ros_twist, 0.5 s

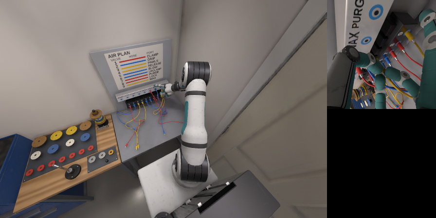R 723 -196 196, 70 37 -62, -71 47 -52, 10, tips 0 -10 129, 90 -29 145, 10 9 132, -10 11 132, -89 -29 145. Base. Camera 12 150 880, 57 -29 -77, -45 -89 0

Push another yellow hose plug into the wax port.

twist: {linear: {x: 0.027, y: -0.008, z: -0.004}, angular: {x: 0.02, y: -0.01, z: 0.00}}
gripper: {position: 0.000}
thumb: {thumb_x: 0.000, thumb_y: 0.000, thumb_z: 0.000}
index: {index_x: 0.000, index_y: 0.000, index_z: -0.002}
middle: {middle_x: 0.000, middle_y: 0.000, middle_z: 0.000}
ring: {ring_x: 0.000, ring_y: 0.000, ring_z: 0.000}
little: {little_x: 0.000, little_y: 0.000, little_z: 0.000}
cmd_vel: {linear: {x: 0.000, y: 0.000}, angular: {z: 0.000}}
